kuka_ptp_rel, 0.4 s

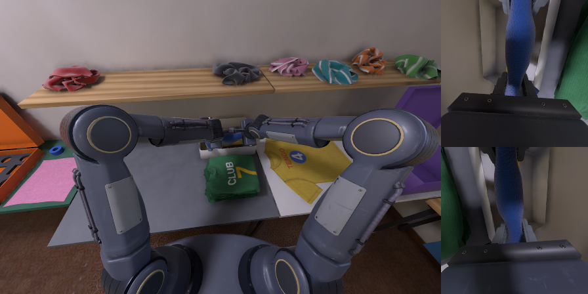R joints -8 30 7 101 -52 22 -48, 591 -104 137, 61 18 -77, 77 10 63, 31. L joints -26 37 4 98 -69 36 -8, 575 19 136, 63 -3 -78, -78 -10 -62, 31. Torso joints 400. Base. Head 0 48. Camera 52 0 652, 67 0 -74, 0 -100 0

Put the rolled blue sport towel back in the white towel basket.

R: PTP_REL {A1 3.40, A2 11.96, A3 3.51, A4 -15.84, A5 2.07, A6 2.76, A7 -6.43}
R: GRIP(30.2)
L: PTP_REL {A1 5.80, A2 9.39, A3 0.79, A4 -13.93, A5 2.43, A6 -1.49, A7 -9.39}
L: GRIP(30.1)
